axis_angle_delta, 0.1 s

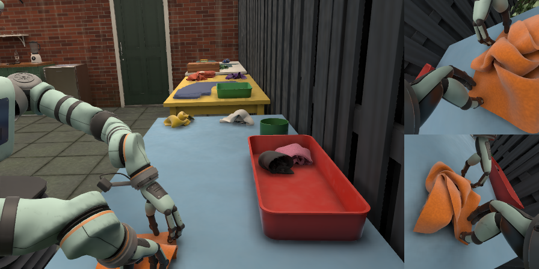R 583 -306 14, 1 0 -100, 57 82 0, 28, tips 13 19 104, 17 59 105, 3 60 105. L 592 -153 15, 0 0 -100, -86 51 0, 28, tips 13 -19 104, 18 -60 106, 3 -60 105. Base. Camera 720 -766 425, -5 96 -29, 100 4 -4

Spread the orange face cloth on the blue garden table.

right position: 0.0 0.0 -0.3; rotation: -0.51 0.84 0.19 0.2; gripper: 2.3; thumb: 0.0 0.5 -0.1; index: 0.0 -0.4 -0.1; middle: 0.0 -0.2 0.0
left position: 0.0 0.0 -0.2; rotation: 0.48 0.88 -0.03 0.2; gripper: 1.9; thumb: 0.0 -0.8 -0.1; index: 0.0 0.6 -0.1; middle: 0.0 0.3 -0.1
base: 0.0 0.0 0.0
